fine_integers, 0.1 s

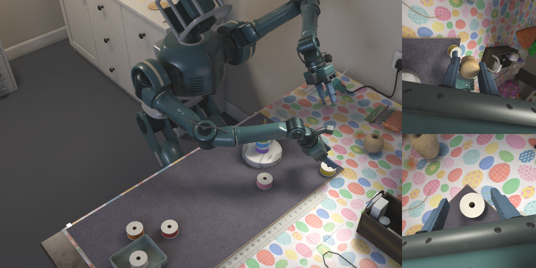R 637 137 86, 39 57 -73, 82 -57 0, 76. L 534 220 241, 61 -2 -79, 79 -2 61, 32. Base. Camera 1290 -956 1306, -58 45 -67, 64 77 -3
63686,13727,8633,-23321,-12256,-9264,7579,53406,22003,24125,18702,18095,6092,3211,0,0,0

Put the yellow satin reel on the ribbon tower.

63725,13733,8682,-23311,-12252,-9277,7579,53404,22020,24123,18700,18098,6092,2116,-22,9,0
